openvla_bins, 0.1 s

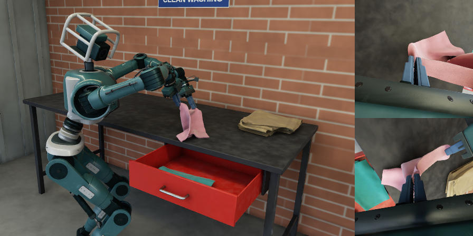R 4 -79 1642, 33 77 54, 51 -63 58, 4. L 93 -65 1782, 43 90 1, -47 24 -85, 4. Base. Camera 1377, 3 -96 -29

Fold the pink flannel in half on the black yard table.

126 121 129 127 130 126 0 128 118 129 127 126 126 0 128 128 128
